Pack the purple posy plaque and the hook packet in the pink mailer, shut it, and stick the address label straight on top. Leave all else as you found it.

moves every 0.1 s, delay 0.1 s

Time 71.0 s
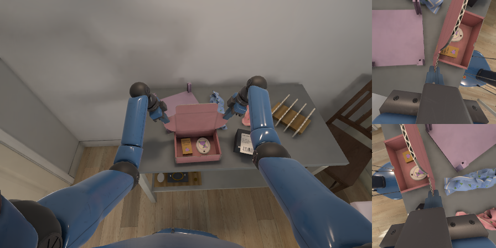C554 R551679388463593504510499600002e566626305 L480679382536593512528501404002e455641295

R498500492502518501500 L503500492501482499500
R498500491502518501500 L503500492502482499500
R497501491502517501500 L503500492503482499500
R497501491503517501500 L504501491503483499500
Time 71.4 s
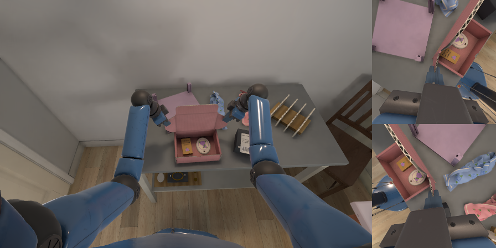C554 R550679385465592517536497593002e564636294 L481679378531592524553504415002e456646286

R497501491503518502500 L505501491503483499500
R497501491503517502500 L505501492503483499500
R496502491504517502500 L505501492504483498500
R496502491505517503500 L505502492505483498500
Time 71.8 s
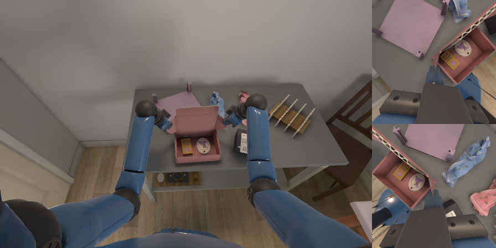C554 R549680381469590530560493580002e562643283 L483680375525590536574507433002e457650276

R496502491505517503500 L506502492505483498500
R495503491505516503500 L506502492505483498500
R495503491505516504500 L506503492505484497500
R495504491505516504500 L506504492505484497500
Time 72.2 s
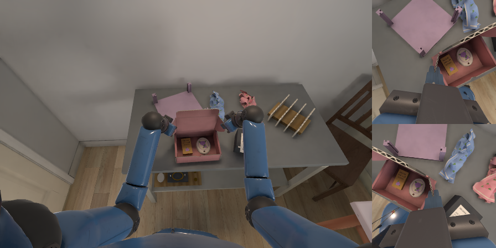C554 R547681377475586545579491561002e560648271 L485681371516586549589510455002e457652267

R495504492506516504500 L506504492506484497500
R494504492506515505500 L507504493506484496500
R494504492506515505500 L507504493506484496500
R494505492506515505500 L507505493507485496500
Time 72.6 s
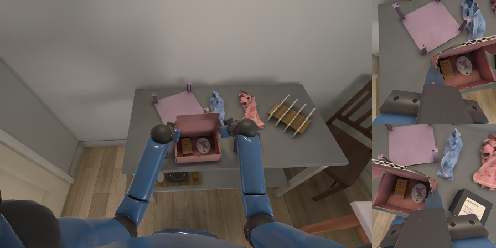C554 R545683374483580557592492539002e559652260 L488682368506580560598508479002e456653260

R494506493507515506500 L507506493507486495500
R494506493507514506500 L507506494507485495500
R494506493508514507500 L507506494508485495500
R495507493509513507500 L506507494509487495500
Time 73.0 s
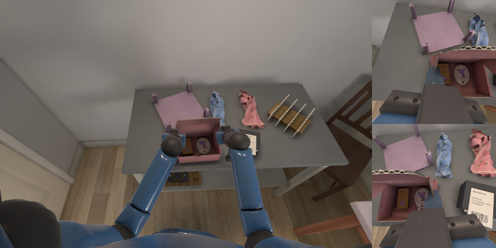C554 R543685370492571570599499513002e558653250 L491685365494570571600502507002e455654255

R496510492511509505500 L505509492512491496500
R498512490514505504500 L503512491514495498500
R500514489516502503500 L502514490516498500500
R500515490517500501500 L501515490517499501500
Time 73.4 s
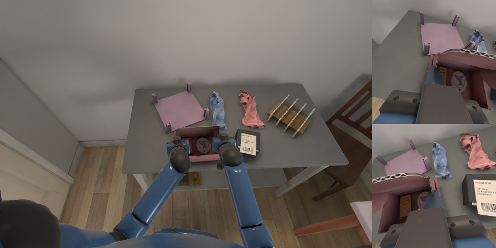C554 R542689367495557582600504503002e560654239 L492689362489556582599496516002e451654249

R501515492516500501500 L500515492516500501500
R501513494515500501500 L500514494514500501500
R501511496512501501500 L500512495511500501500
R500508497508500501514 L500509496508500500500
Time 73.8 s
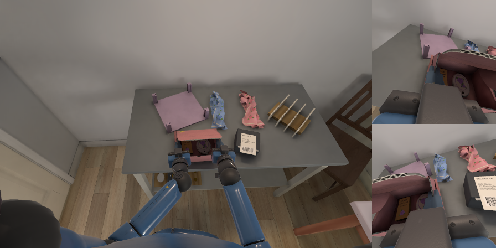C554 R542696363494533594600505504002e561653233 L493695359488533594599495514002e449654246

R499505498504499500500 L500505498504500500500
L500502499
R498501499500500500500 L500501500500500500500
hold
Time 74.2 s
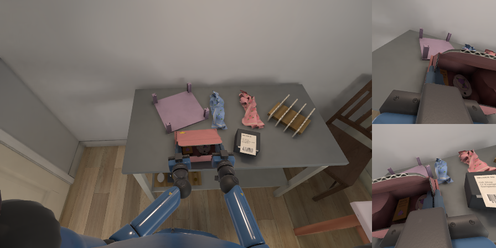C554 R542697363493529595600505505016e561653233 L493697358488529595599495514002e449654246

hold
hold
R500498492
R501495483
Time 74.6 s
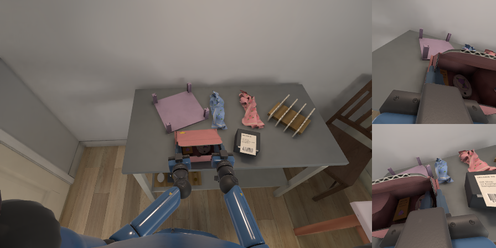C554 R542697363493529595600505505016e562653232 L493697358488529595599495514002e449654246

R502492472498500500500
R503490465495500500500
R504489465491500499500
R504489469488499498500
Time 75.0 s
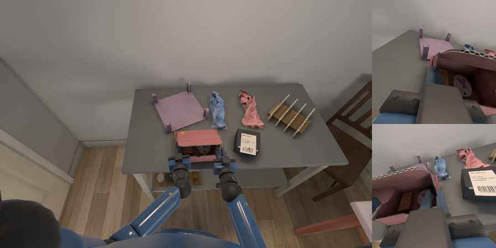C554 R543693350494535594600505505016e565651218 L493697359489529595599495513002e449654247

R499486476486498498540
R489477486484498498540
R480469495484498498540
R475464502485499498540
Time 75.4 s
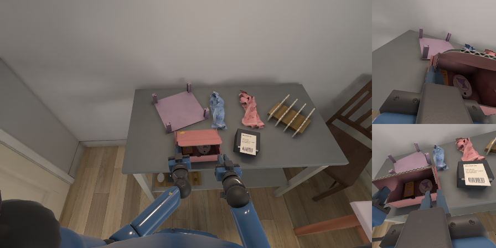C554 R540683340493557582600503507024e567650216 L493697359489529595599495514002e449654247

R473462508485499498536
R472462511485499498500
R473469516485499498500
R477484527484499498500
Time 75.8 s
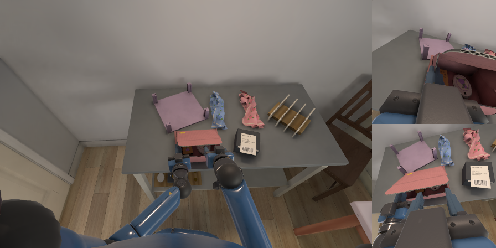C554 R529669343493572569600501508060e561654237 L493697358488529595599495514002e449654246

R482500530486499498500
R490514517490500499500
R496520501495500500500
R500519489498500500500
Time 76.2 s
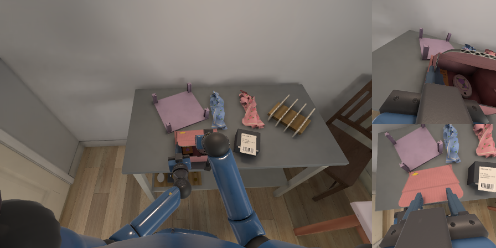C554 R523672351495584554600500509060e555653251 L493697358488529595599495514002e450654246

R501519484 L500500499
R501521485
R501524488
R501527492
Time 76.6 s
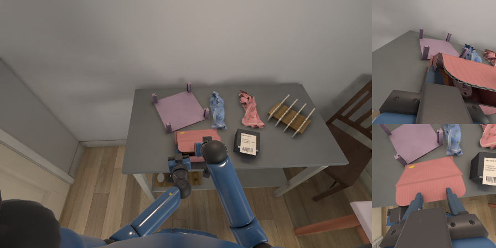C554 R523679347495584555600500509060e558654245 L493697358488528595599495514002e449654247

R501521495
R501503496
R501490497
R501489498
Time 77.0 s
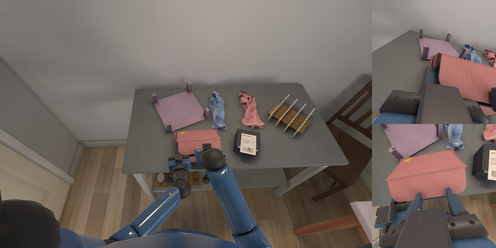C554 R523683344495584554600500509060e559654242 L493697358489529595599495514002e449654246

R500493499 L500500500499500500514
R500497500
hold
hold
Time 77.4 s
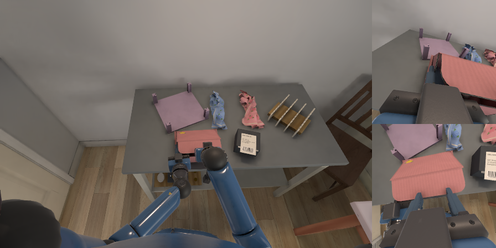C554 R523681344495584554600500509060e559654242 L493697358489529595599495514002e449654246

hold
hold
L500500498
L501498493
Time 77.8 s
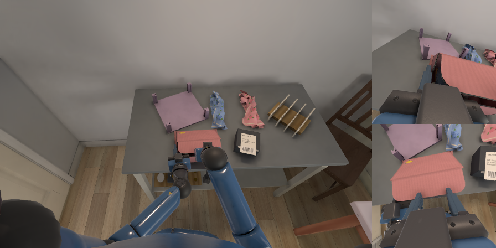C554 R523681344495584554600500509060e559654243 L493697358488529595599495514016e449654246

L502495486
L503493477
L499492475499500500500
L488495484496503501500
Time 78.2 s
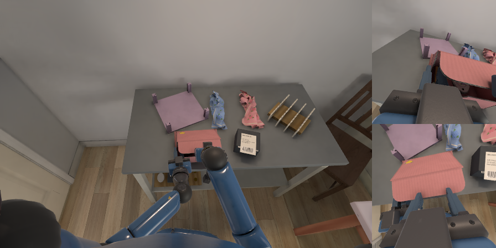C554 R523681344495584554600500509060e559654243 L494694349489530595599495514016e444653242

L477499494493506501500
L468500497490509502500
L466498498488510502540
L474497504489509500540
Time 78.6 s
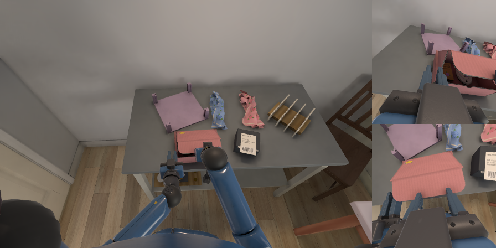C554 R523681344495584554600500509060e559654242 L481694347499544590600498502016e439650229

L483497510491509499540
L488498514492509499540
L494497520492509497540
L499497526491509495540
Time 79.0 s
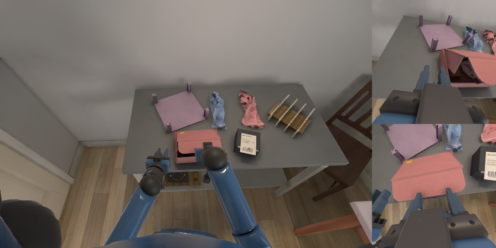C554 R523681344495584554600500509060e559654243 L475692353512555583599494489047e446651228

L502497531491510494540
L504496536490512493538
L506496538489513492500
L507495538489513492500
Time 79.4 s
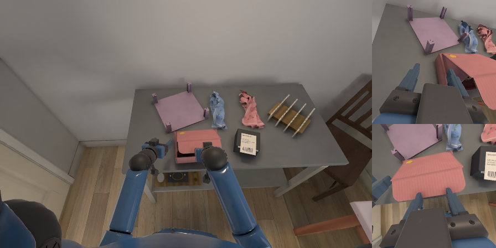C554 R523681344495584554600500509060e559654243 L476691369532564570595481474091e452654248

L509496536489513492500
L513497532489512492500
L519500526489512492500
L525502521489512493500
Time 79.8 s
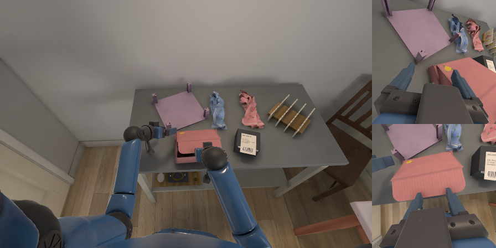C554 R523681344495584554600500509060e559654242 L480690381550568554587466463094e452651273

L531503515489512493500
L537505510488513492500
L540506507488512492500
L541506505489512492500
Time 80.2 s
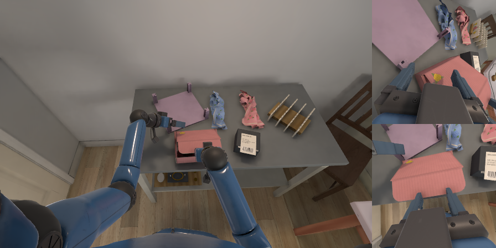C554 R523681344495584554600500509060e559654243 L497692388568568528571447454094e454643293

L535506503491510494500
L525504502494507496500
L514502501496504497500
hold
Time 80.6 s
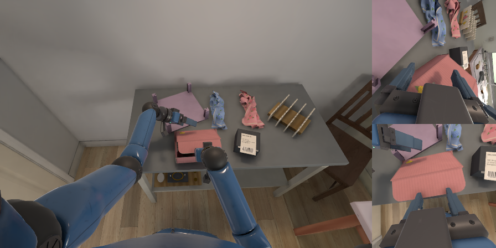C554 R523681344495584554600500509060e559654242 L508694390575565514562438452094e457635305

L500500500500500500500
hold
hold
L502504497501500501500
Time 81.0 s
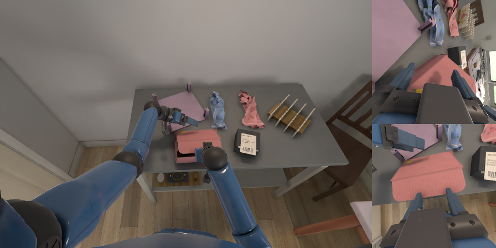C554 R523681344495584554600500509060e559654243 L509694390576564513561437452094e458635306

L505509495
L508513491502501501500
R500501500 L509515489503501502500
R500506498 L506512489
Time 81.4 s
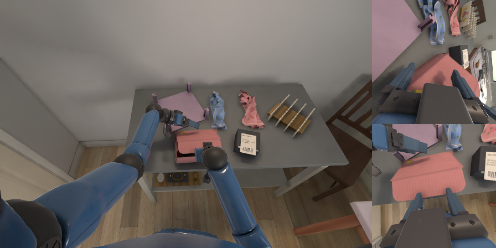C554 R523681344495584554600500509060e559654242 L512699386574565514562440450094e459637302

R500511496 L502506492
R500516497 L500503495501501500500
R499520499 L500501499502501501500
R499522502 L500501500502501501500
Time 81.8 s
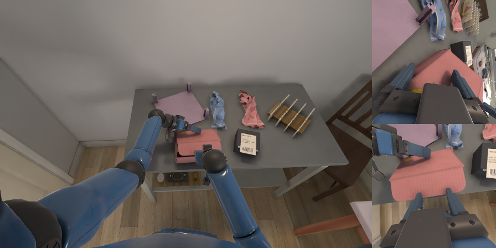C554 R523686343495584554600500509060e560654240 L513701384574566514562441448094e459639300

R499522506 L500501499501501501500
R499518509
R499514511
R499512511 L501501499500500501500
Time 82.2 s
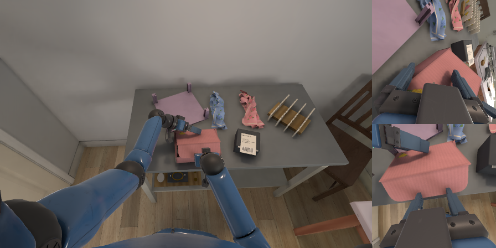C554 R523695345495584554600500509060e559654242 L513701384573567515563443447094e459639300

R499511512 L501501499501500501500
R499509513
R499508511 L501501499501501501500
R500508507 L501502498504502503500
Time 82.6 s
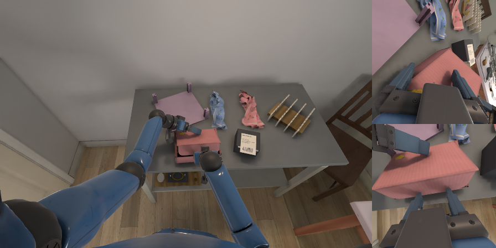C554 R522700350495584554600500510060e558654245 L513701384572568516563445445094e460639299

R500509502 L501503497507502505500
R500507499 L500506496508502507500
R501505498 L500506496508503507500
R501501495 L500507497508503507500
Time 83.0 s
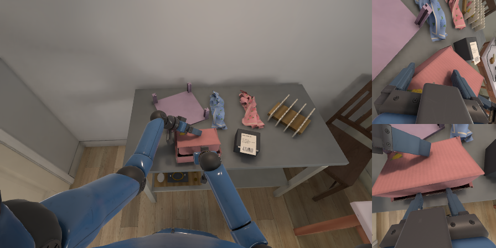C554 R522703350495584554600500510060e558654245 L513702383567571521565457437094e460642295

R501498493 L501507498507502507500
hold
hold
R500499500
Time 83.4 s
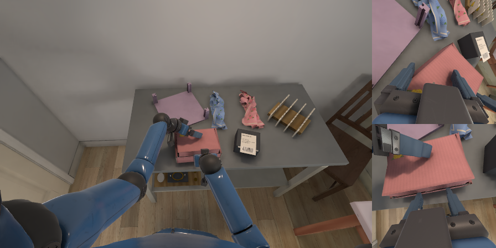C554 R523702348495584554600500509060e559654243 L513703383564573525566464434094e461643292

hold
R501499499500499499500 L499503499501500502500
R503496497501498497500 L499505500504500504500
R506492494501496495500 L500506501506499506500
R511486490502493491500 L500507500508499508500
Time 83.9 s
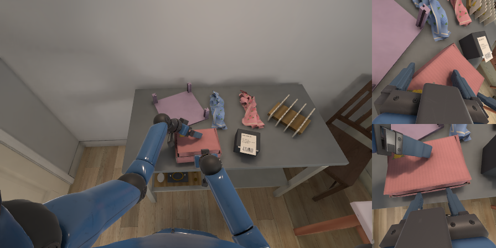C554 R525700346497583555599494514060e559654241 L513704383559575530569472433094e461644290

R516482489503490488472 L500508500509500509500
R522484494502489486500 L500507500508500508500
R527487501502489485500 L500506501507500506500
R530490506503489485500 L500505501504500504500
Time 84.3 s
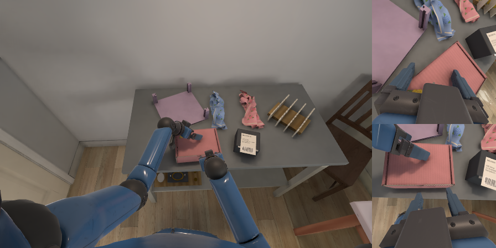C554 R533694344504581558593476528059e562654237 L513705384553576537571485431094e462646287

R531492509503489485500 L500506501502500503500
R533494509503489485500 L500505500
R533494508503489485500 L500502500499500501500
R533495505503489485500 L500496500497500499500
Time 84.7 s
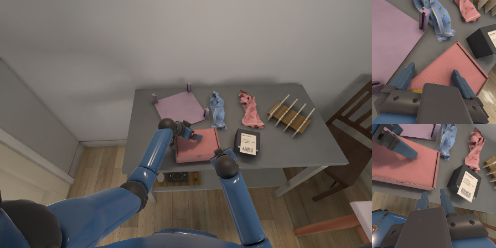C554 R547690347511577563579455541032e562653233 L513705383552577537571486431094e462646286

R533496502503489485500 L499488499496500497460
R532498498503489485500 L497476499495503495460
R532499495503489485500 L494470498495507494460
R533500493503489486500 L491476497499511496500
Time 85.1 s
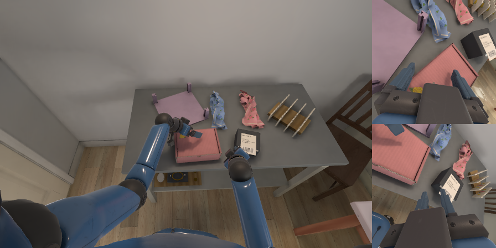C554 R562690347516571569559437551032e561653227 L512696383559575529566476429094e460645288

R533502494503489486500 L489486494504514499500
R530505496503489485500 L489493491506515501460
R526509499503489485500 L489495491506515502463
R519514505503489485500 L488494491507515502500
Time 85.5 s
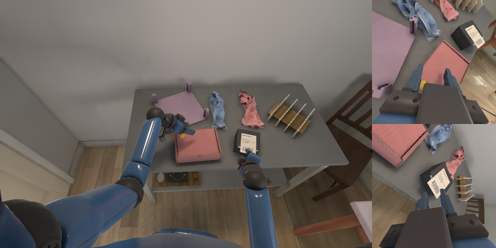C554 R576693346518562576531423556032e558652222 L506691379564574520546484413054e458645288

R511519510502489486500 L488494491507515501500
R506517511502492489500 L488495491506515501500
R503511508502495493500 L489495492506515502500
R501506503 L488495492506514502500
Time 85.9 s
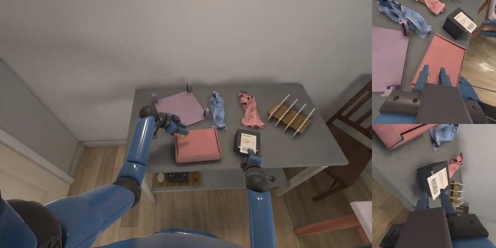C554 R578699350518557580513418556032e558652224 L501689375566574512525494403029e456645288

R500502500500499499500 L489495491506513501500
L492496493505510501500
L495498496503507501500
L498499498
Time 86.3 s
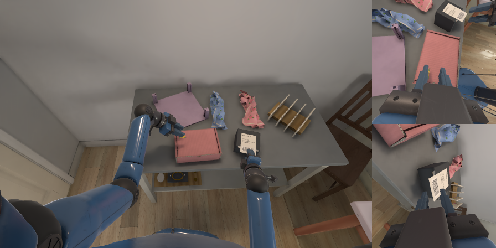C554 R578699350518557580513418556032e558652225 L498688373566574508512500401029e455645288

hold
L500500500
hold
R500500501
R501503504
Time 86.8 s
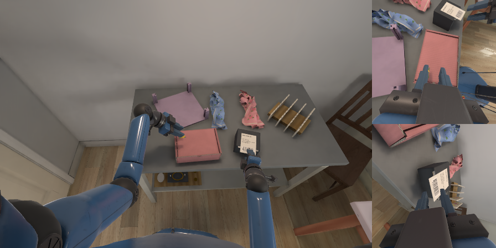C554 R578699350518557580513418556032e558652225 L498688372566574508512500401029e454645288

R502506508
R504508513500501500500
R504507516
R503500514
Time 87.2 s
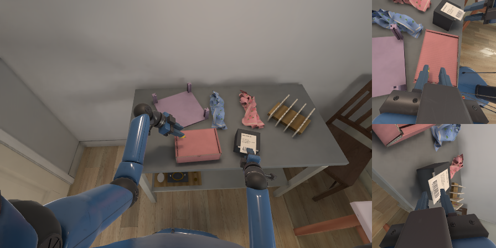C554 R579702354519557580513418556032e559653231 L498687372566574508512500401029e454645288

R502495509
R501495504
R500497500
hold
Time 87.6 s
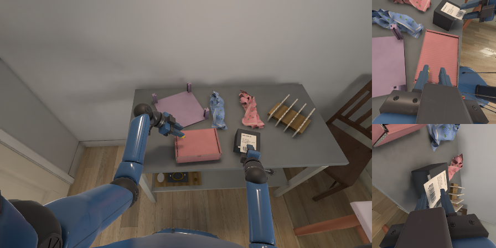C554 R580701358518557580513418556032e559653233 L498687372566574508512500401029e455645288

R500500500500500500468
hold
hold
hold
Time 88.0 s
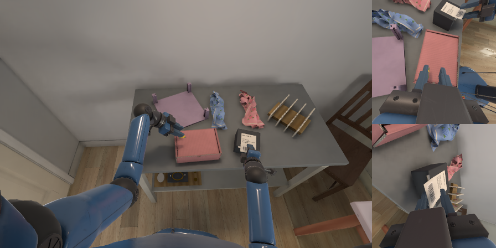C554 R580701358518557580513418556032e559653233 L498688372566574508512500401029e454645288

hold
hold
hold
hold
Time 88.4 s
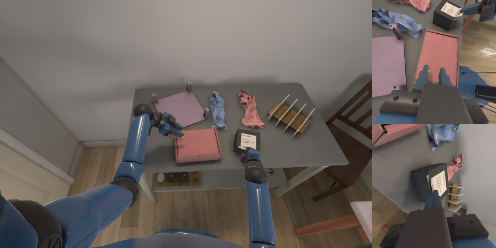C554 R580701358519557580513418556000e559653233 L498688372566574508512500401029e455645288

hold
hold
R500497500
R501492501
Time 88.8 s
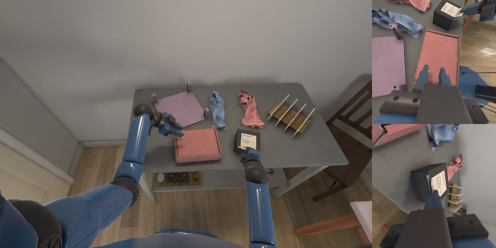C554 R580700358519557580513418556000e559653233 L498688372566574508512500401029e455645288

R501485503
R501479505
R501474507
R502471508
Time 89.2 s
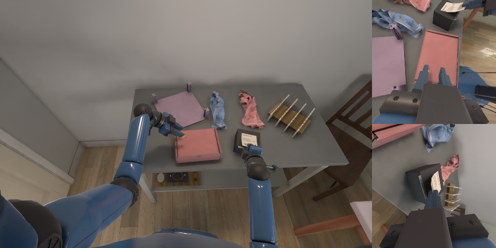C554 R580692360518557580513418556000e559654234 L498687372566574508512500401029e454645288

R503468510
R503468511
R502475509
R501484505
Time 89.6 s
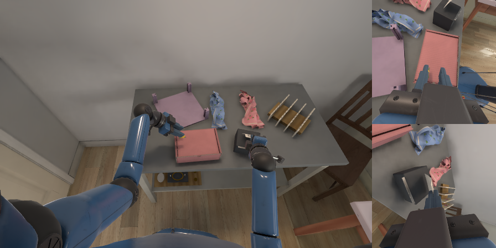C554 R581679364518557580513418556000e560654238 L498688372566574508512500401029e454645288

R501493502
hold
hold
hold
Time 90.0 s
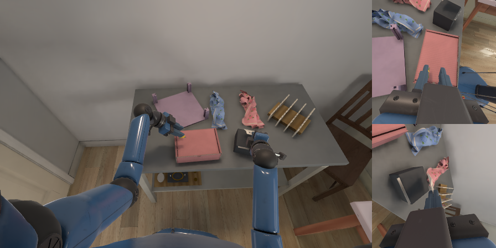C554 R582677365518557580513418556000e560654239 L498688372566574508512500401029e454645288

R491499502499499500500
R481499505498497500500
R468498508497495500500
R457498511495494500500
